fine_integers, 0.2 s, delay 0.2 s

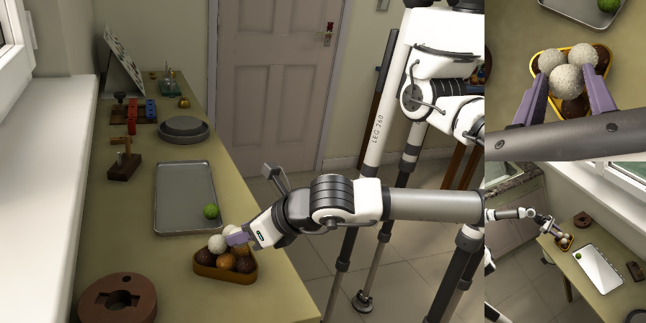R 704 -96 896, 16 -71 -68, -98 -22 0, 39. Camera 1079 306 1352, -59 -65 -48, -76 65 6
70432,-9621,89608,19532,-15632,8470,3940

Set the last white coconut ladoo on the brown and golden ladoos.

70390,-9695,87166,19535,-15638,8484,4440
